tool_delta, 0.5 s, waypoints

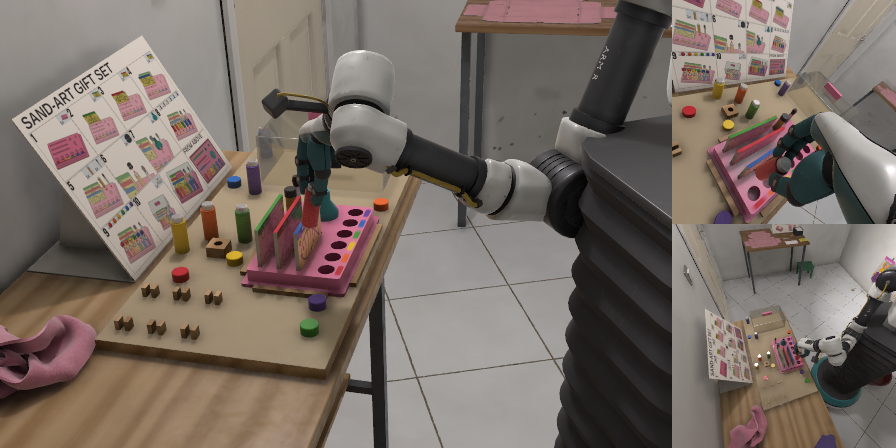R -57 529 1064, -15 99 3, -27 -7 96, 17, tips 15 30 124, 24 62 125, 7 62 125, -10 42 56, -22 42 51. Base. Camera 1541, -2 48 88, 100 5 0

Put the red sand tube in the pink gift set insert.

R477487565499500512485t501511497i499496499m500494498r500500500l500500500 B500500500
